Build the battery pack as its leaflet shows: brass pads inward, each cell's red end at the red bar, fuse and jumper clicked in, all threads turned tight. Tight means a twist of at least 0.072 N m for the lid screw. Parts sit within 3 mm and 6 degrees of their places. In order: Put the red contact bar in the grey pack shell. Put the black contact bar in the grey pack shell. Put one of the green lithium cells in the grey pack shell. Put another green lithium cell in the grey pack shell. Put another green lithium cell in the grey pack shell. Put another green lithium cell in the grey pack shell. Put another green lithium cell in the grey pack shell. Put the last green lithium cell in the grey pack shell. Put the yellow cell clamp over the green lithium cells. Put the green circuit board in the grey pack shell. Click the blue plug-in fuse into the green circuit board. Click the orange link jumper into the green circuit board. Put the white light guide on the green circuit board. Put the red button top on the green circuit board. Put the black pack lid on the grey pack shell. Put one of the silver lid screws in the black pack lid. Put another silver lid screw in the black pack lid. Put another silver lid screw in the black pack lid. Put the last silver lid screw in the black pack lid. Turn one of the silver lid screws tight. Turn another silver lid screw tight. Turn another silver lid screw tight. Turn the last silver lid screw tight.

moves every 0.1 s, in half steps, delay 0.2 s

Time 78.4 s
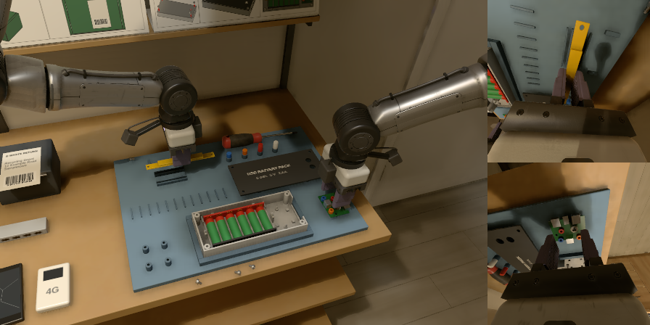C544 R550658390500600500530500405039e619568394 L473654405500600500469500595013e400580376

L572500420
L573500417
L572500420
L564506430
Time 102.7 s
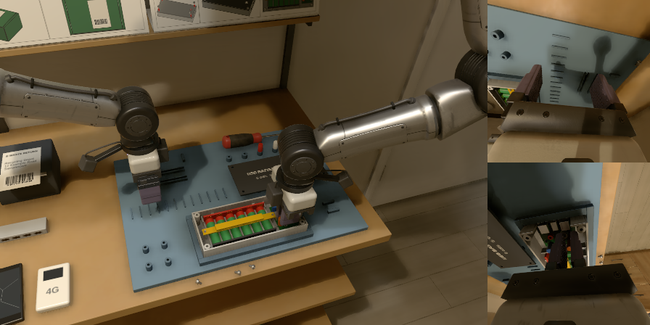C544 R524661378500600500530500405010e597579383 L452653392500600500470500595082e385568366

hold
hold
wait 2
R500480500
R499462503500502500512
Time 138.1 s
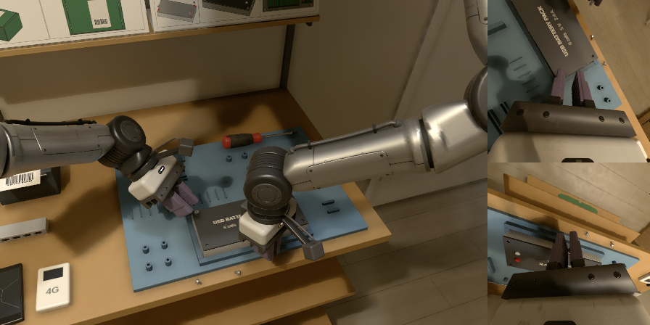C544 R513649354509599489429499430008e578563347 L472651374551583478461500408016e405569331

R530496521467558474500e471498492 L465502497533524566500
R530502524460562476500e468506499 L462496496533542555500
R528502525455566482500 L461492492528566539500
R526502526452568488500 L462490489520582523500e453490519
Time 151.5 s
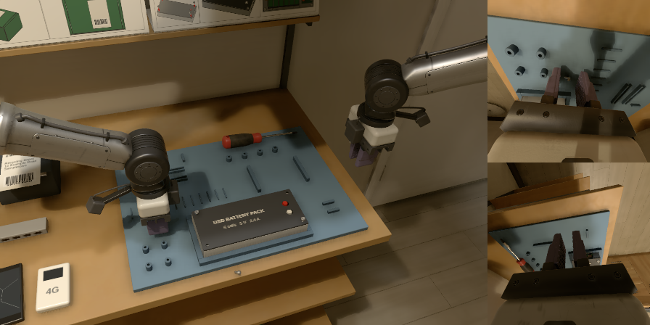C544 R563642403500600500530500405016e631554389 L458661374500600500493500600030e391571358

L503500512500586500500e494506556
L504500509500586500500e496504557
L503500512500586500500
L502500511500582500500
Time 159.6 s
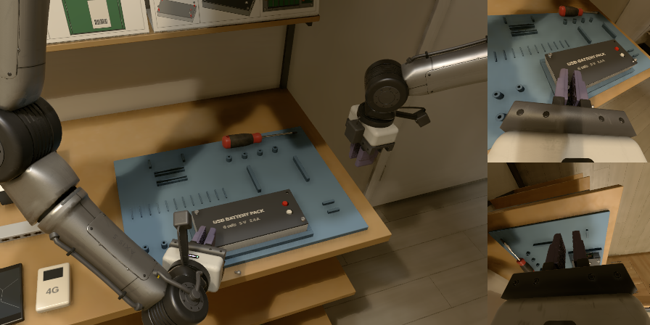C544 R563642403500600500530500405016e631553389 L484653362520531593598500479008e422585350

hold
hold
hold
hold
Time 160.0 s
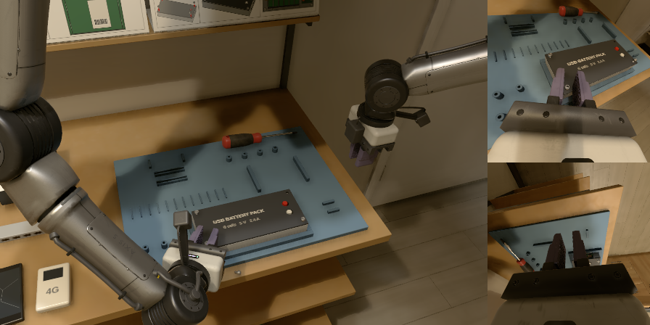C544 R563642403500600500530500405016e631553389 L484653362520531593598500479016e422585350

hold
hold
R482502483500506500514 L496488500489496502500
R460508464500514500500 L488476500473492506500
R437512443500522500500 L472486497446484509500
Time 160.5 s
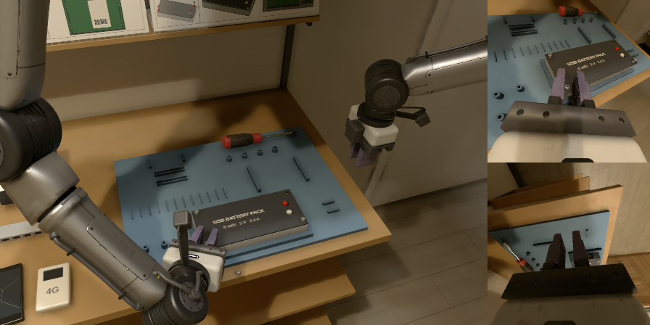C544 R560643400500600500527500404016e630554387 L484652362518537591598500481016e420584350

R426514434500528500500 L462502496423478509500e427468497
R426514429500530500500 L462506496413476506500e431470507
R425514432500528500500 L465504497413476502500e439474513
R425514432500528500500 L464502492413474499500
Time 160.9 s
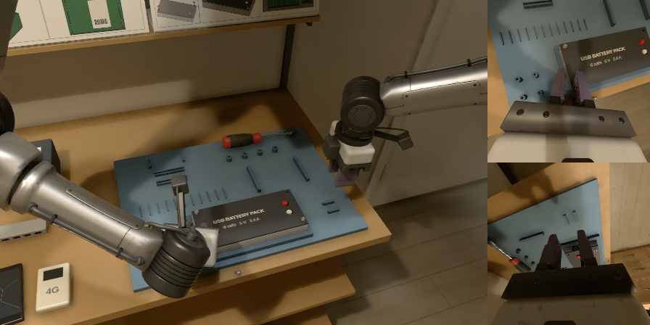C544 R544646386500600500506500400030e616560371 L476651361502582557600500497016e405578350

R425514432500528500500 L463500491416470495500e457472497
R424514430500528500500 L461492494435450487500e467464467
R422514427500530500500 L456486498461424487500
R421514425500530500500 L452484503481410493500
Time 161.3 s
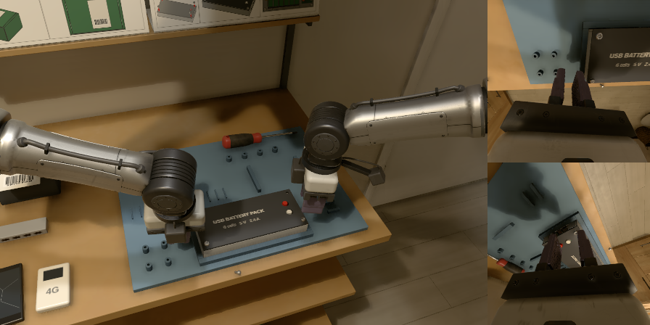C544 R529649373500600500487500401030e598562356 L469651360498600509597500522016e395571348

R422514427500530500500 L452484510493406497500
R424514430500528500500 L453484509499404498500
R424516430498528501500 L453484509500404500500
R442528447498522501500 L452484510501406502500
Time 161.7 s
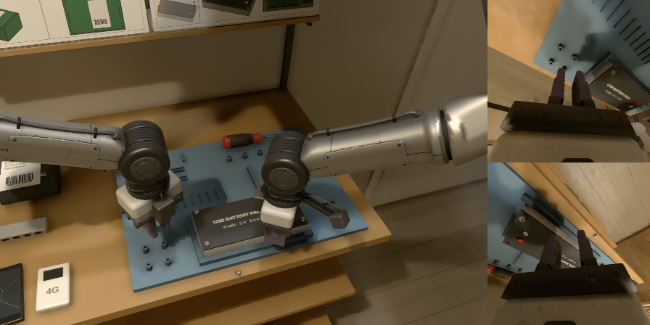C544 R512652357501600500465500406030e578560345 L458647362500600500559500581016e389563341

R466544470500514500500 L454484510501408502500
R487544487 L462486508500420500500
R496530498 L468488506502434499500
R502516499 L477492505500452500500
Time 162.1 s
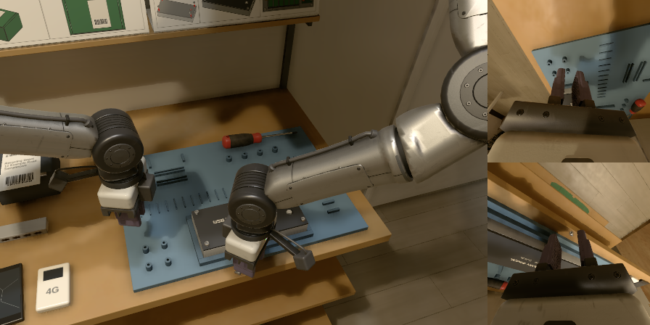C544 R503660349500600500455500411030e565562344 L448644364500600500495500600016e385555334

L486496504500470500500
L494498502500486500500
hold
L500500500
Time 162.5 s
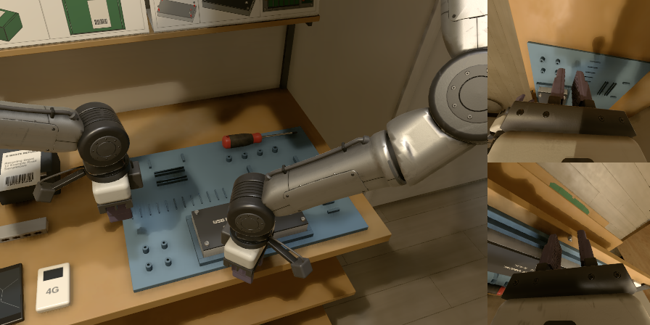C544 R503662349500600500455500411030e565563345 L445642365500600500469500595016e384552332

hold
L500500500
hold
R500500500500500500485
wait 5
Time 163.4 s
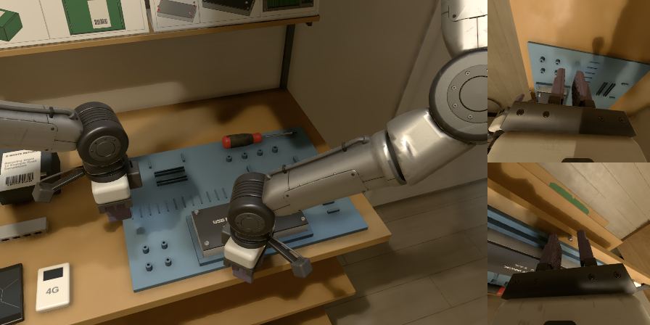C544 R503662349500600500455500411020e565563345 L445642365500600500470500595016e384552332

hold
R499508503500490500500
R500516504500478500500
R503518505500476500500
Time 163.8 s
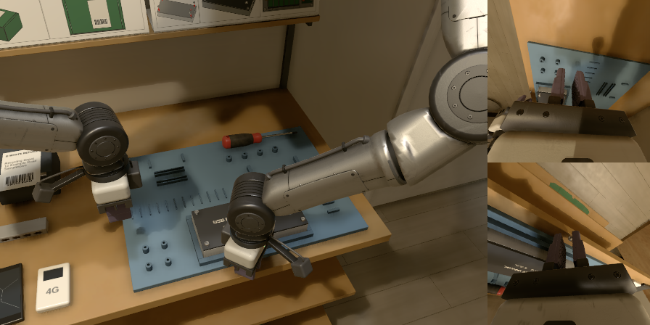C544 R503663349500600500457500410015e565564346 L445642365500600500470500595016e384552332

R504514502500480500500
R501514502
R500514500500496500500
R498512501
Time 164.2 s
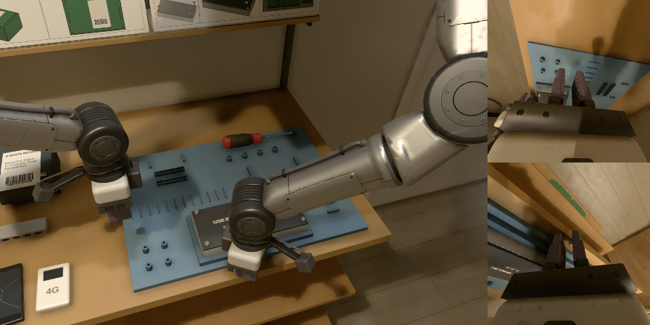C544 R503667350500600500470500405015e565567349 L445642365500600500470500595016e384552332

R500512500
R500512500
R500510500
R500506500
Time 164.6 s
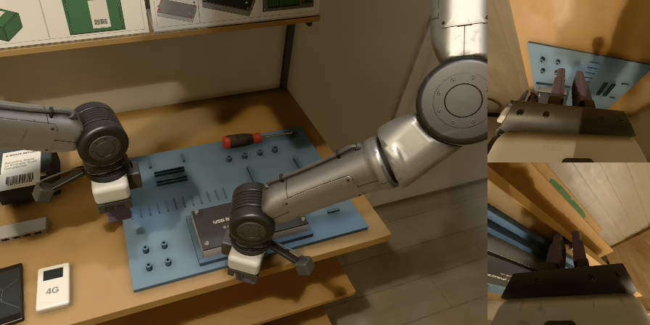C544 R503670350500600500471500404015e564568350 L445642365500600500470500595016e384552332

R500502500
hold
hold
R500500500500500500485
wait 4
